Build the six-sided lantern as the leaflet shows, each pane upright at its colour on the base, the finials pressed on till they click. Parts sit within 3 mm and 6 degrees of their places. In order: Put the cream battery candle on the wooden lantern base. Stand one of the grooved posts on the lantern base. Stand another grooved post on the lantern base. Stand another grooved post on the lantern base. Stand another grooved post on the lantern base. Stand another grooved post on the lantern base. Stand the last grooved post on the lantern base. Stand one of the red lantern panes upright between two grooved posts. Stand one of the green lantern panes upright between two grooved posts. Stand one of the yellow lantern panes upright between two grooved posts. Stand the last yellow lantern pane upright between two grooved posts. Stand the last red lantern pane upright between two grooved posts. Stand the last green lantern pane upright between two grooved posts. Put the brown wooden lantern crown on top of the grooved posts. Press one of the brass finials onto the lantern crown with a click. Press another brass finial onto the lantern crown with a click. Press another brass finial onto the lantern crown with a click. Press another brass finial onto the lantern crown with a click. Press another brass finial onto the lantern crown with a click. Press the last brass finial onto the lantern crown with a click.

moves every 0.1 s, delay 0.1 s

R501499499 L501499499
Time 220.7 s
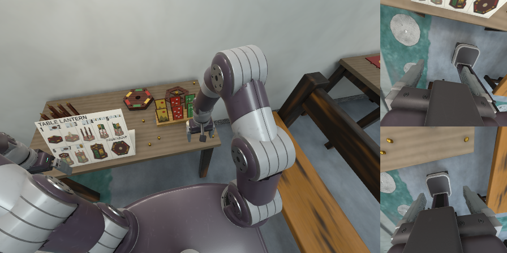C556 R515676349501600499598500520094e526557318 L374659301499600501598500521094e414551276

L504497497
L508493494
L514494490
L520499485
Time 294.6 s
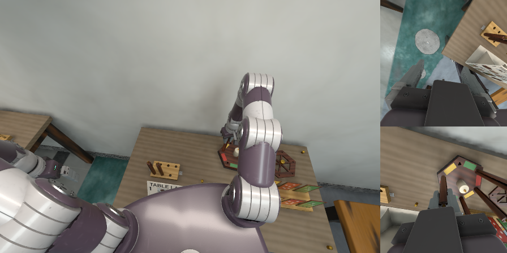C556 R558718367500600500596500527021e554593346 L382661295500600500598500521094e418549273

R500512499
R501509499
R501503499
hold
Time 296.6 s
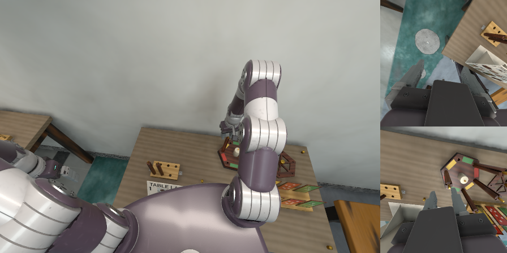C556 R552700364500600501599499515038e550578341 L382661295500600500598500521094e417549273

R447485471499533501500
R445494469499534501500
R444499469499535502500
R444502469500535502500
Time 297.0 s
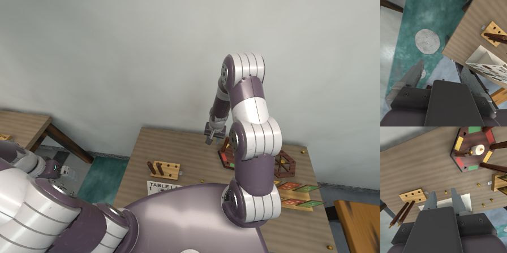C556 R530694353501600501595499468038e535570335 L382661295500600500598500521094e418549273

R444505469499535502500
R444506469499535501500
R443506470499535501500
R442506472500535501500
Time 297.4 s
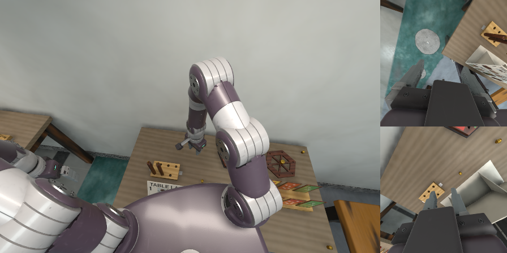C556 R507697341501600500567499425038e515570329 L382661295500600500598500521094e418549273

R442506472500535502500
R441506474500535502500
R441506478499535502500
R443506487499532502500
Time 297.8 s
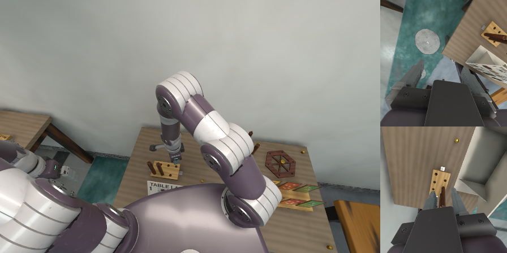C556 R482699331501600501521500402038e497573320 L382661295500600500598500521094e418549273

R448507495499528502500
R461511501500521501500
R475513503500513501500
R488509501500506501500
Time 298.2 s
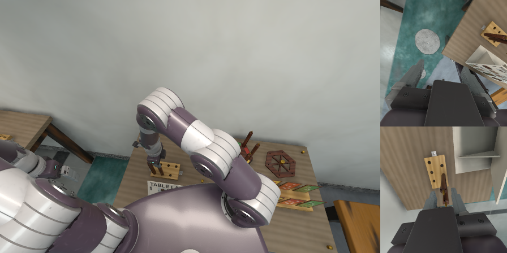C556 R463704330501600500486500401038e486580314 L382661295500600500598500521094e419549273

hold
hold
hold
hold
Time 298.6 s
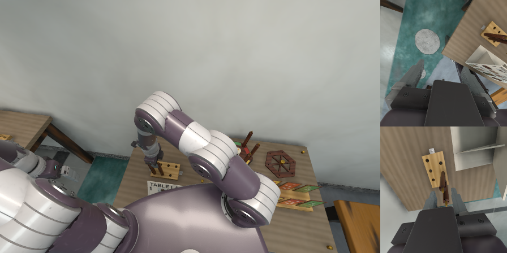C556 R461705330500600500482500402038e484583314 L382661295500600500598500521094e418549273

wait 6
R502499499
hold
hold
hold
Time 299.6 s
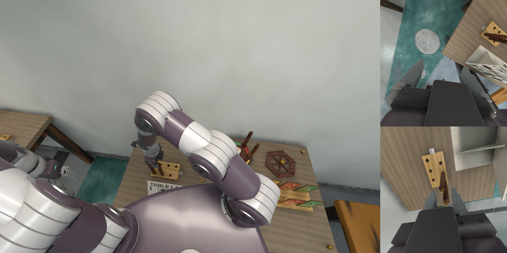C556 R461705330500600500482500402038e484583314 L382661295500600500598500521094e418549273

R502511500500498500500
R503523501500497501500
R503530501500497501500
R502531501
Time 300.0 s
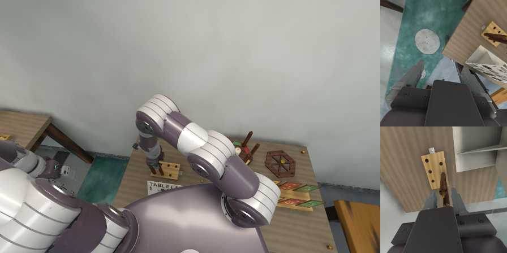C556 R462712331500600500485500401038e483587315 L382661295500600500598500521094e418549273

R501529500
R501523499
R501513499
hold
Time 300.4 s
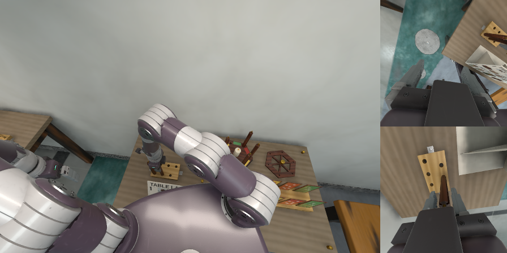C556 R462723331500600500486500401038e481598317 L382661295500600500598500521094e419549273

R501499499500500500500
hold
hold
R501500499500500500462
hold
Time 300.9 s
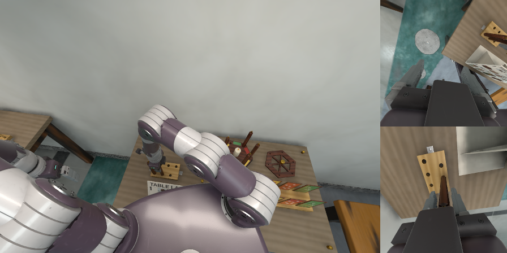C556 R462723331500600500486500401037e481600317 L382661295500600500598500521094e418549273

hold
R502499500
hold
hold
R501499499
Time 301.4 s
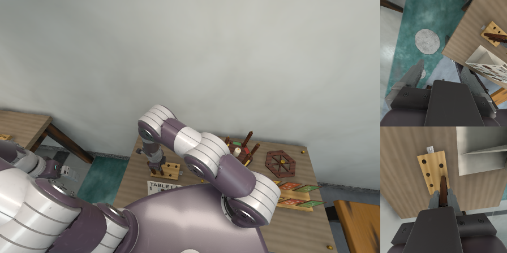C556 R462724331500600500486500401021e481600317 L382661295500600500598500521094e418549273

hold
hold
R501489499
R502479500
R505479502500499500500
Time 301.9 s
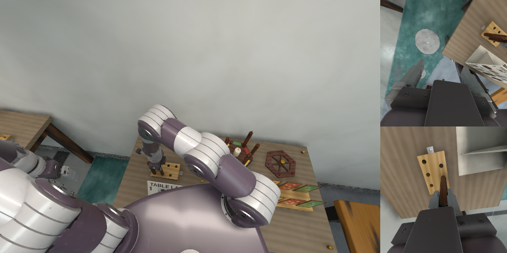C556 R462722331500600500486500401021e481598317 L382661295500600500598500521094e419549273

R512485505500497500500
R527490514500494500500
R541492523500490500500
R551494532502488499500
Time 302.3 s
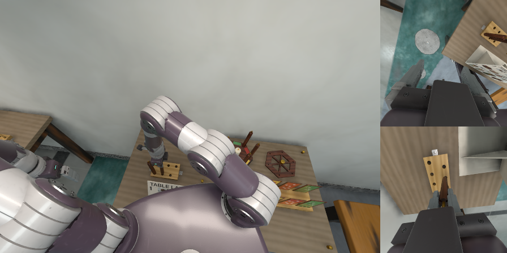C556 R467715334499600499491499400021e486591320 L382661296500600500598500521094e419549274

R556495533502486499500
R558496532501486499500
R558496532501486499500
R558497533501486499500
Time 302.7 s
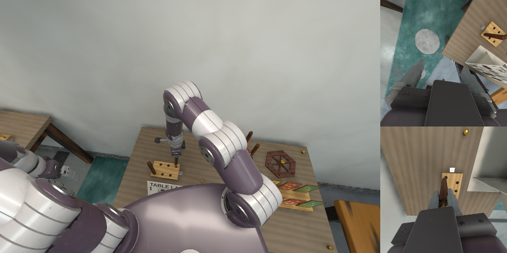C556 R489713346499600500510500401021e500588331 L382661295500600500598500520094e418549273

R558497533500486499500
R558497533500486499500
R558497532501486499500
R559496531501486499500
